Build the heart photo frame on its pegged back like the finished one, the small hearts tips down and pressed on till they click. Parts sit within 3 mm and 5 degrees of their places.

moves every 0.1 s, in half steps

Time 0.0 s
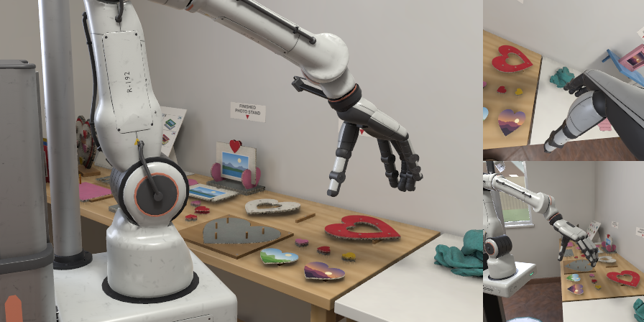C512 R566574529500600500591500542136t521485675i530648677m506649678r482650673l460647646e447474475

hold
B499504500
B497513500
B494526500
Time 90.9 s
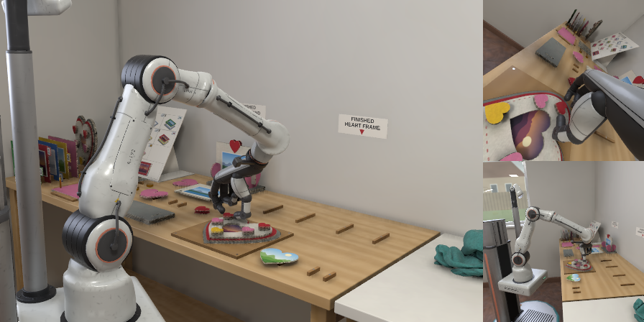C512 R493626636498600503431497572025t524534655i523599657m509561605r486558593l470556585e450521550

R500446498
R500436496
R500456496
R500484498
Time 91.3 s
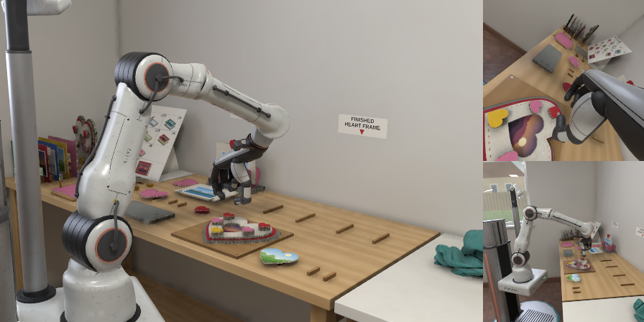C512 R493616636499600503431497572025t524534655i523599656m509561605r486558593l470556585e448520548

hold
hold
Ri500501500
Rt518510504i500511504m499501508r500499502
Rt552535499i501548510m498515544r500497521l500499506
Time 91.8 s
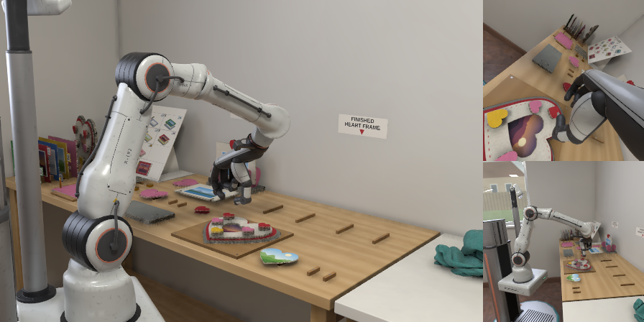C512 R493616636498600502431497572025t524534655i523600657m509561606r486557593l470556585e448520548

Rt567562483i503583496m496576572r494533566l495510541
Rt552580461i512585479m498638542r489606569l483558562
Rt510581449i511549478m499638492r489648519l470607535
Rt485556463i510517487l477606495
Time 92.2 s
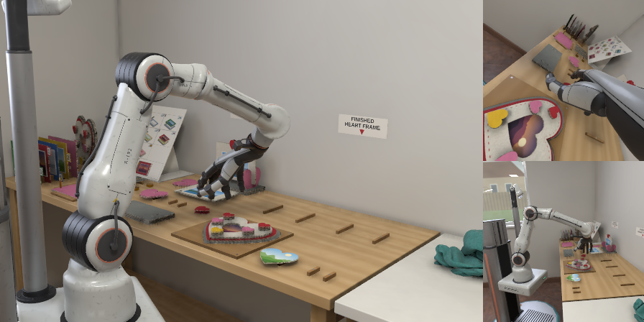C512 R493617636498600502431497572052t599619623i533695646m505690668r476654670l450609649e448520548

Rt487525483i505507493m501516488r501537481l490554482
Rt495502501i498492509m500488510r501501498l499513490
Rt497478515i488449534m499430530r502467520l501493505
Rt483458520i486400540m500373499r505400513l509449519
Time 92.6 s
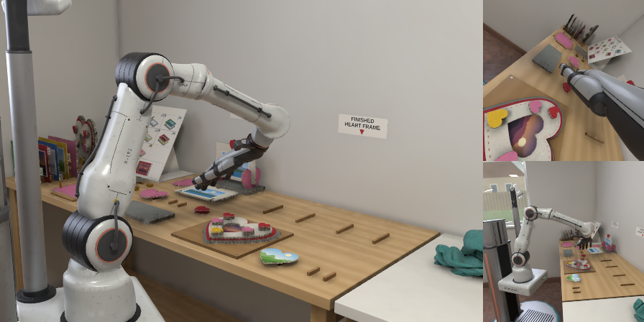C512 R493617636498600502431497572027t583640613i532685656m506690667r476689653l442665630e448520548

Rt466442511i492387522m503374452r509368464l522400495
Rt455442494i499425503m504423429r509400428l523402456
Rt467460491m503477451r505462435l508443440
Rt481477495i500494499l506486463
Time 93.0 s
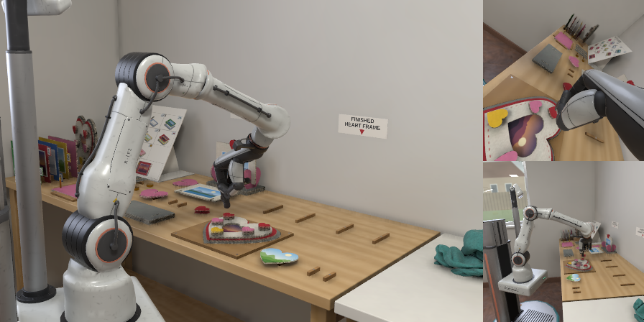C512 R493616636498600502431497572000t540571619i523578680m509562610r486557601l464555600e448520548

Rt492495496i501496499r500500493l505499490
R498500498t497497498i500495499m500500498l502500495
R496504496498500500500t498497497i501495499l502501495
R494508494i500496499
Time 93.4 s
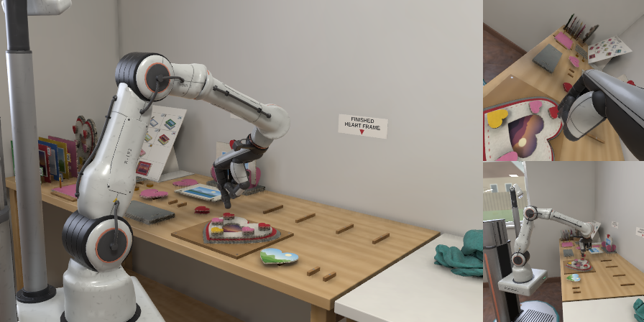C512 R493617636498600502431497572000t532564615i524572678m509562606r486557594l468555586e448520548

R494508494498500498500t498499499i501496499
R494510494498500498500
R496518496
R498528498
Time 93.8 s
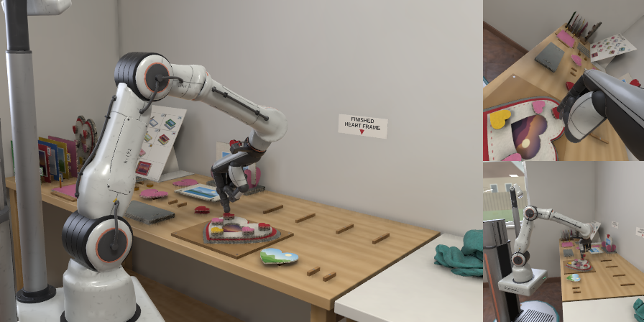C512 R492620635499600500431499572000t530563614i525568677m509562605r486557594l469555585e448520548

R500528498
R502530496
R502530494i499504501
R504528494
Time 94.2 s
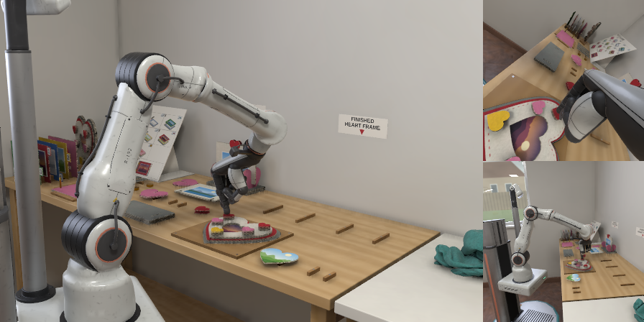C512 R491621636498600501431498572000t530562614i525564675m509562605r486557594l469555585e448520549

R504506492
R502480490i499505502
R491466482i499505502
R481462469i499503501
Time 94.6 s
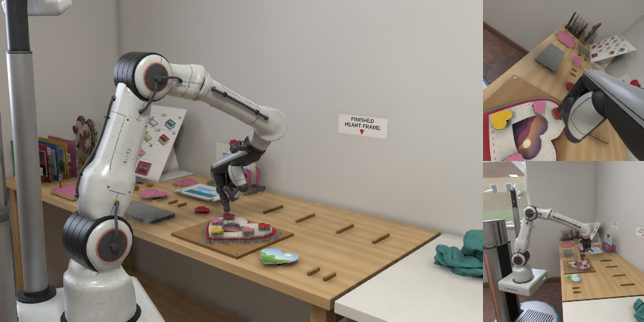C512 R491618634499600500431499572000t530563614i524567677m509562605r486557594l469555585e446519547

R474480455i500501500
R470496451
R474512457
R483524469i500499500
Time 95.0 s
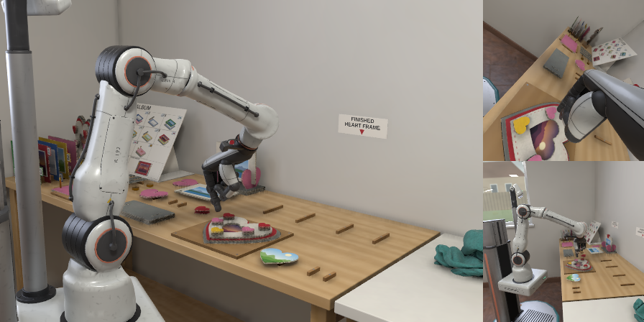C512 R486616626499600501431499572000t530563614i524568677m509562605r486557594l469555585e439516539

R491534482i500498500
R496534494i500499500
R500528498
R502530496
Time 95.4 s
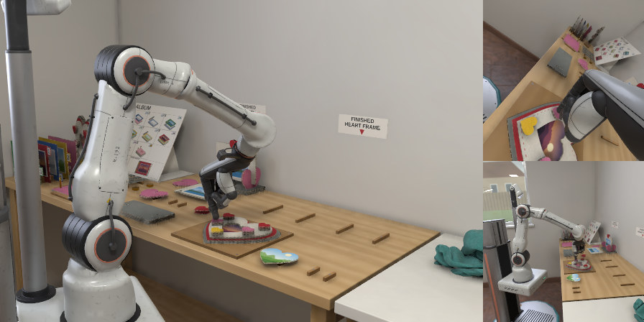C512 R484621623499600501431498572000t530563614i525565676m509562605r486557594l469555585e439516539

R502530496i499504501
R502528494i499505502
R502506494
R502480490
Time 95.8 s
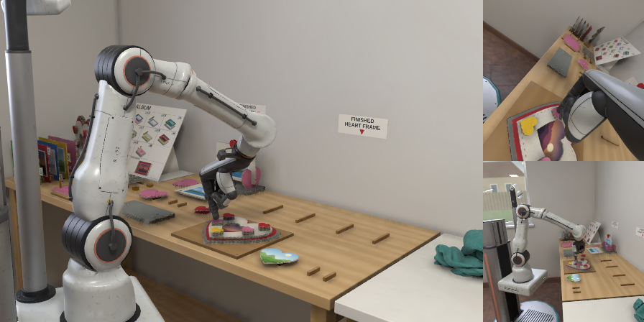C512 R484621623499600501431498572000t529562614i525565676m509562605r486557594l469555585e439516539

R501468470i499506502
R502464446i500501500
R503480422i500499500
R503496414i500498499
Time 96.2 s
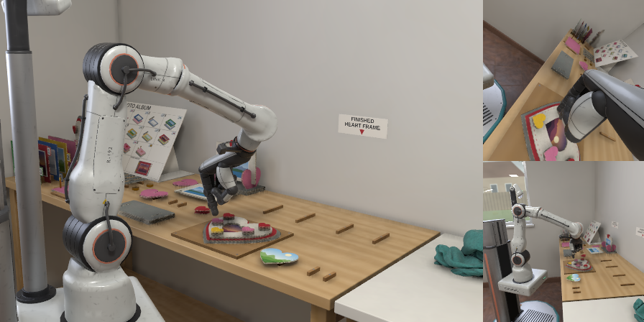C512 R484615613499600501431499572000t530563614i524569677m509562605r486557594l469555585e433515533

R501514430
R500526456i500499500
R501534478i500498500
R502534492i500499500
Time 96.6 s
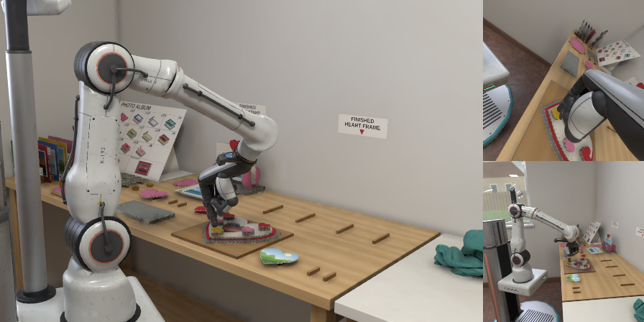C512 R484620602499600501431498572000t530563614i524568677m509562605r486557594l469555585e431514531

R500528500
R502530498i500502501
R504532496
R504528494i499505502
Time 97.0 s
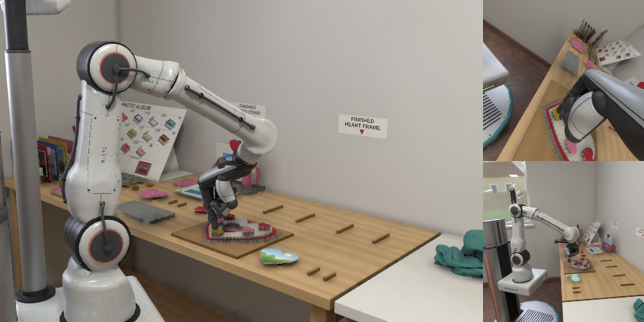C512 R484621603498600501431498572000t529562614i525564676m509562605r486557594l469555585e432514531

R504506494
R508482494i499506502
R528470499i499504501
R554466502i500501500
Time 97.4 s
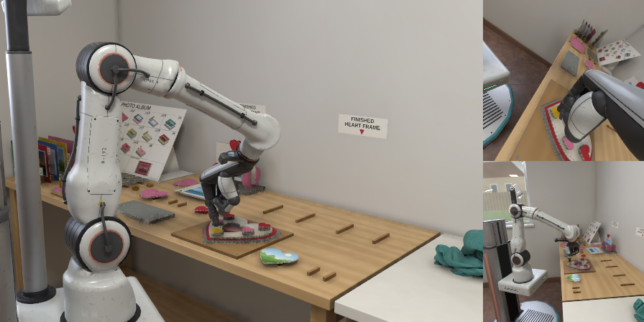C512 R487617602499600501431499572000t530563614i524570677m509562605r486557594l469555585e432515531

R576482505i500499500
R584496507i500498500
R568514505
R544526500
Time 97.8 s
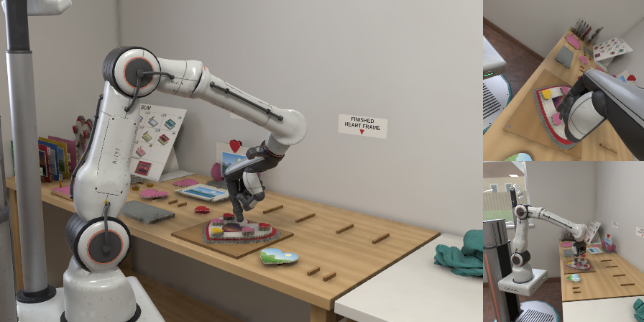C512 R503617603498600501431498572000t530563614i524568677m509562605r486557594l469555585e444517537

R518532499
R504532500
R500528498
R502530496
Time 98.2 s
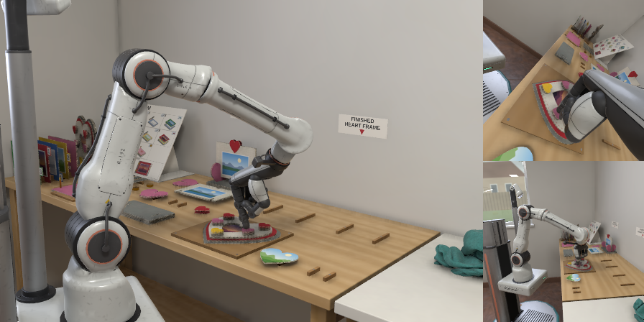C512 R505621604498600501431498572000t530563614i525565676m509562605r486557594l469555585e448518539

R502532496i499504501
R502528496
R504506494i499504502
R504482496i499505502
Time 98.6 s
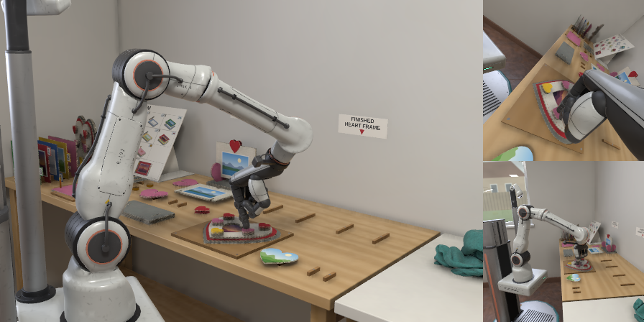C512 R505620604498600500431499572000t530563614i525567676m509562605r486557594l469555585e448518539

R514468507i499506502
R527466519i500502501
R537480529i500499500
R541496532
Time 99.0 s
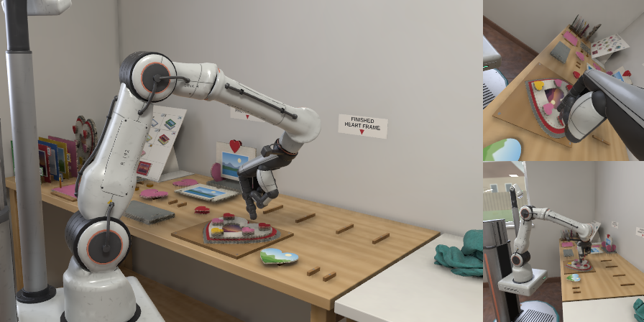C512 R512615608499600500431499572000t530563614i524569677m509562605r486557594l469555585e451519540

R537512529
R527526521
R514534511
R504534502
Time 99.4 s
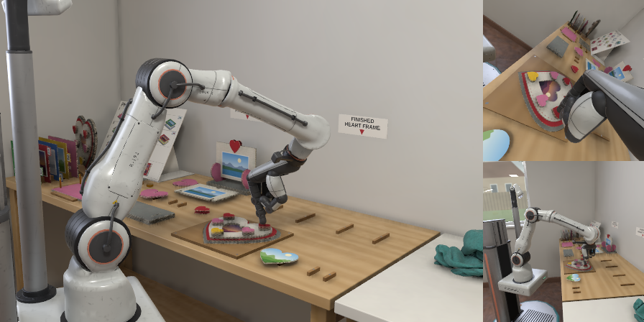C512 R517621613498600500431498572000t530563614i525566676m509562605r486557594l469555585e458523545

R498526498
R500530496
R500530494
R502528492
R502506492
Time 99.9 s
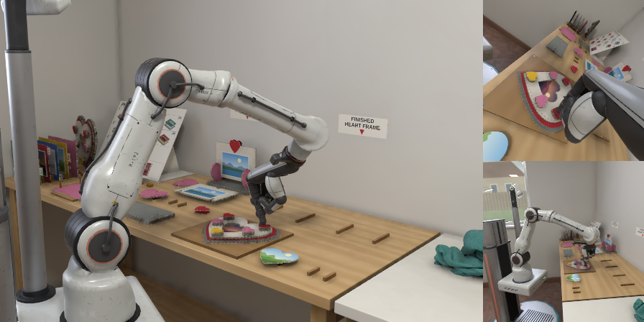C512 R516621613498600501431498572000t529562614i525563675m509562605r486557594l469555585e458523545

R502484492i499505502
R500480496i499506502
Ri500503501
Ri500499500
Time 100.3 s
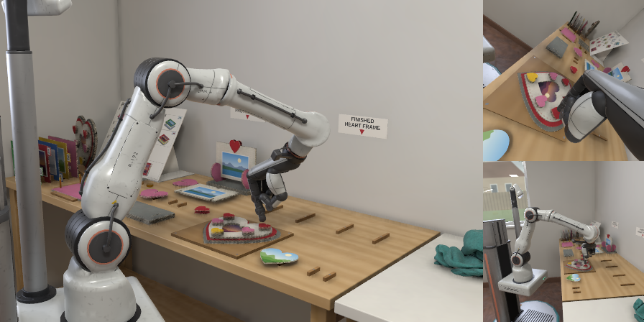C512 R517619613499600500431499572000t530563614i524570678m509562605r486557594l469555585e457522545

R498498498
R498492498
R498468496
R502444492
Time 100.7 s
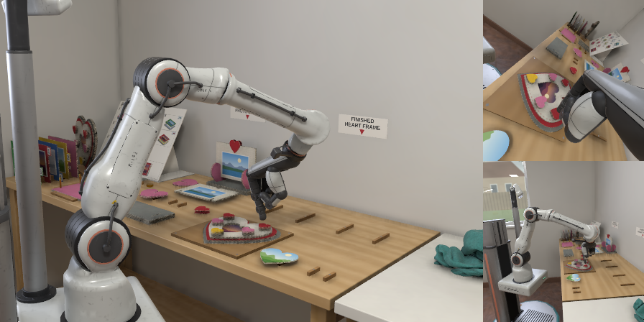C512 R517616612499600501431499572000t530563614i525566676m509562605r486557594l469555585e457522544

R509430478
R517430463
R520436453
R524442449
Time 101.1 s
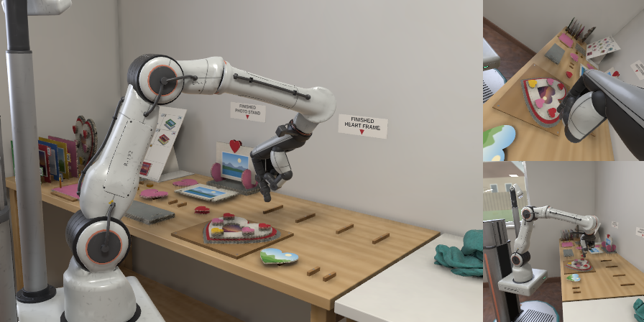C512 R520601606499600501430499572000t530563614i525566676m509562605r486557594l469555585e454520541

R524448449
R522454453
R513472471
hold
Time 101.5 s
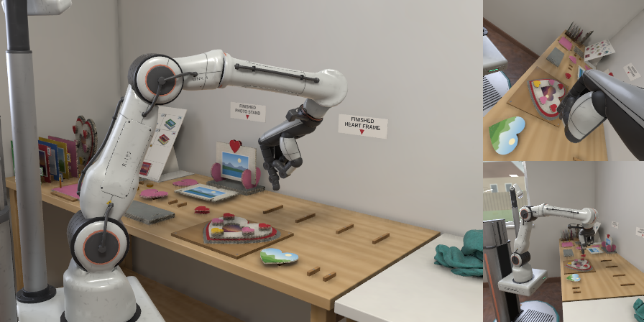C512 R524592597499600502431498572000t530563614i525566676m509562605r486557594l469555585e455520538

R500502498
hold
Ri500502501
Rt500501506i499514504m500500506r500500501
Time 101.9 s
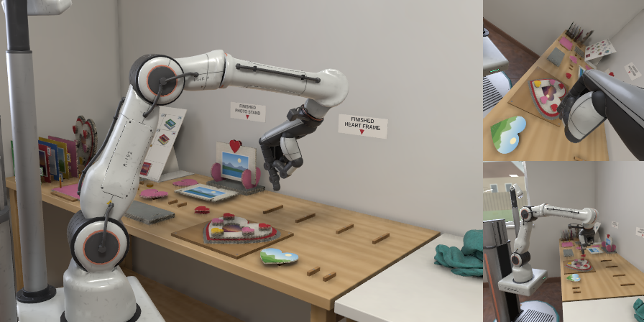C512 R525592597499600501430499572000t530563614i525566676m509562605r486557594l469555585e455520539

Rt497489541i498535507m499503528r500497518l501497508
Rt494455561i501559504m497532559r498514554l500500537
Rt493430551i504566496m497576563r496566576l496535565
Rt495433521i507548494m498573541r496590558l490584554
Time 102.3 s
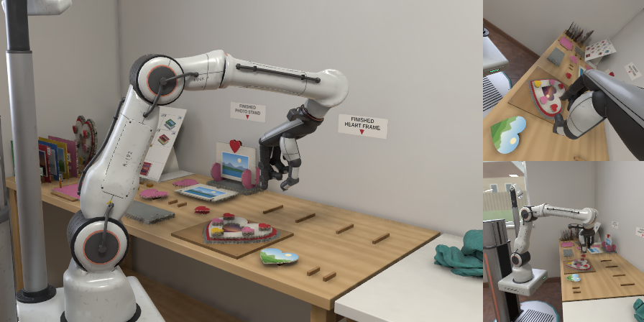C512 R525592597499600500430499572062t524524675i525622683m506592666r484571650l468556625e455520539

Rt498463501i505526494m500549512r499567525l492588523
Rt499486498m500522500r500529500l497553498
Rt500495499m500512500r500514497l500520492
Rl500507496
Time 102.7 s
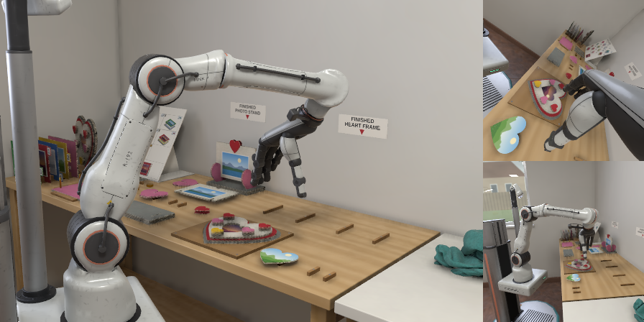C512 R525592597499600501430499572136t521486676i529643679m505646678r482642674l461642649e455520539

hold
Rt500499500l500502499
hold
hold
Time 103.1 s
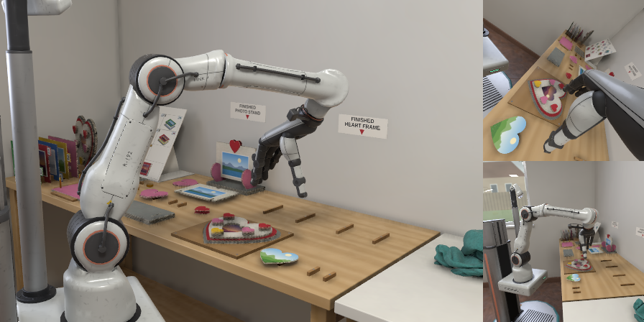C512 R525592597499600501430499572136t522484675i529643679m505649678r482650672l460647646e455520539

hold
hold
hold
hold
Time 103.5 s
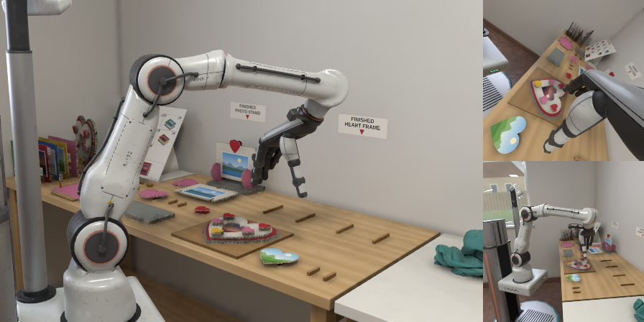C512 R525592597499600501430499572136t522484675i529643679m505649678r482650672l460647646e455520539

hold
hold
hold
hold
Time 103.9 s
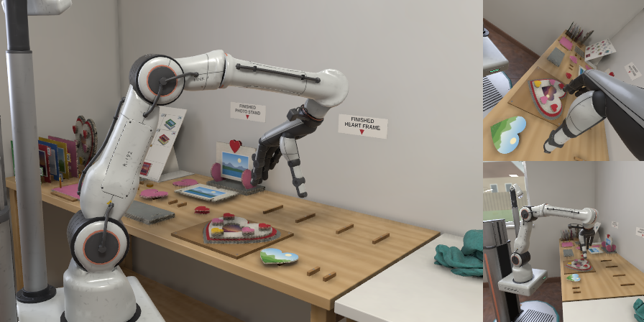C512 R525592597499600501430499572136t522484675i529643679m505649678r482650672l460647646e455520539

done
